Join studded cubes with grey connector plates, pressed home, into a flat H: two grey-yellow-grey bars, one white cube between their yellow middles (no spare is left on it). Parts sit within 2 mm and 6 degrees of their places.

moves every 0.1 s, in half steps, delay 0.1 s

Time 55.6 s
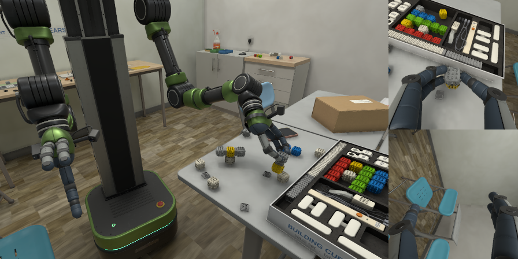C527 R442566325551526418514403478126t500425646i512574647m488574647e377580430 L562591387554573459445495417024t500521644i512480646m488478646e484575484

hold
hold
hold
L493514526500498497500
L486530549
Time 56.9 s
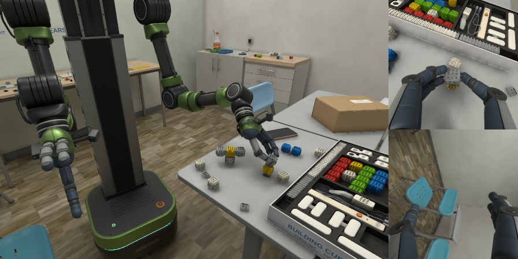C527 R442566325551526418514403478126t500425646i512574647m488574647e378580430 L560601398555573460446495416024t500521644i512480646m488478646e477580494

L505498504
L504500501500500497500
L498500499502500491500
L491502498503500484500
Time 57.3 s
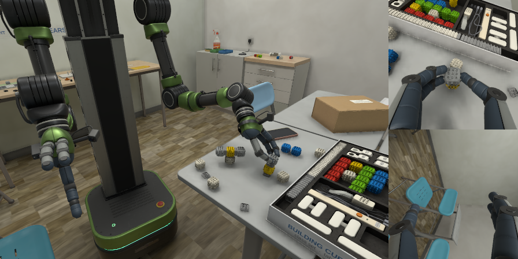C527 R442566325551526418514403478126t500425646i512574647m488574647e378580430 L561601398556572460446496416024t500521644i512480646m488478646e477580494

L484504497505500476500
L481506497505500470500
L486516498
L492522501
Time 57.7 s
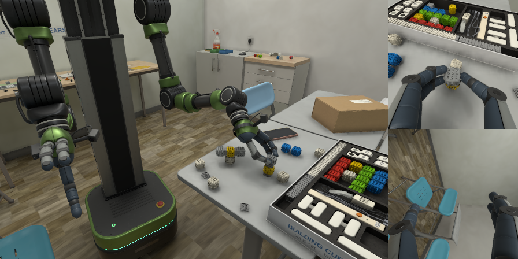C527 R442566325551526418514403478126t500425646i512574647m488574647e378580430 L558601398566564462446506416024t500521644i512481645m488478646e473582496

L499524502501500496500
hold
Lt500470485m500525491
hold
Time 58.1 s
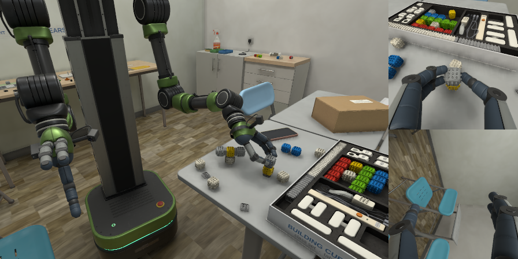C527 R442566325551526418513403478126t500425646i512574647m488574647e378580430 L558602398569562461446507416024t500521644i512481645m488479646e472582496

hold
hold
hold
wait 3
L500524503
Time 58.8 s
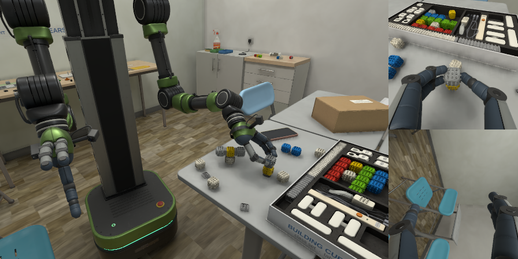C527 R442566325551526418513403478126t500425646i512574647m488574647e378580430 L558602397569562462446507416024t500521644i512481645m488478646e472582496

L500526503
L500528503
hold
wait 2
L503526503
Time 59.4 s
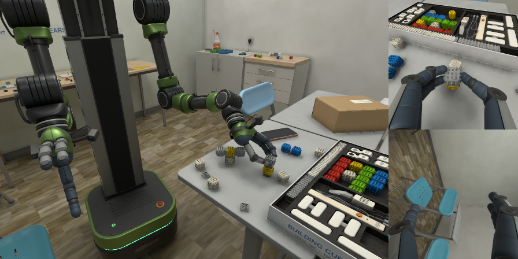C527 R442566325551526418513403478126t500425646i512574647m488574647e378580430 L558602397569561462446508416024t500520644i512480645m488478646e472582496

hold
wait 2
L503530503
L503532503
hold
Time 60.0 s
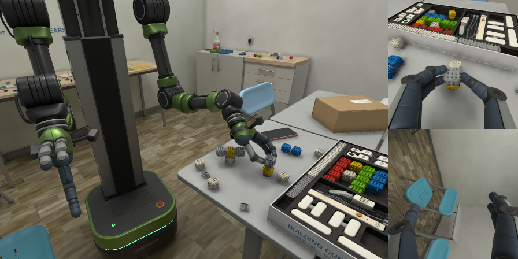C527 R442566325551526418513403478126t500425646i512574647m488574647e378580430 L558602397569561462446508416024t500520644i512480645m488478646e472582496

hold
L502532504
hold
hold
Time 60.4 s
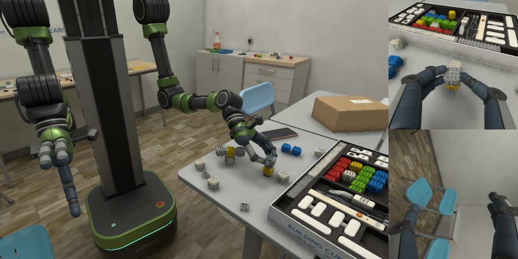C527 R442566325551526418513403478126t500425646i512574647m488574647e378580430 L558602397569561461446508416024t500520644i512480645m488478646e472582496

hold
hold
L503536503
L503538503
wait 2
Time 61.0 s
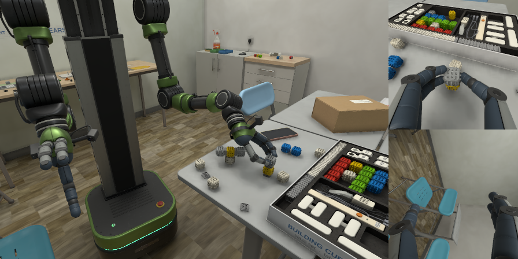C527 R441566326551526418513403478126t500425646i512574647m488574647e378580430 L558602397569561461446508416024t500520644i512480645m488478646e472582496

hold
L503538503
L503530503502500504500
L502514504499500502500
L506502505498500506500
